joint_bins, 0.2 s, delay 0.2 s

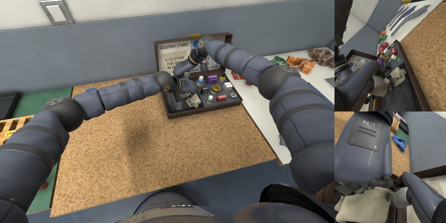R joints 74 25 -83 48 107 -65 -67, 659 -161 87, 1 -11 -99, 16 98 -10, 0, tips 16 39 123, 17 55 124, 7 45 63, -11 43 56, -22 42 51. L joints 67 5 -87 73 60 -39 -5, 564 -169 89, 24 -8 -97, -25 96 -15, 0, tips 15 -41 123, 17 -56 124, 7 -45 62, -11 -42 56, -22 -42 51. Torso joints 746. Base. Head -8 55. Camera 122 -10 627, 57 -8 -82, -14 -99 0

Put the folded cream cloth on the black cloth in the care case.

127 124 126 130 122 132 135 0 128 128 128 128 128 128 128 128 128 128 128 128 128 128 128 124 137 128 134 129 133 124 0 128 128 128 128 128 128 128 128 128 128 128 128 128 128 128 128 128 128 128 128 128
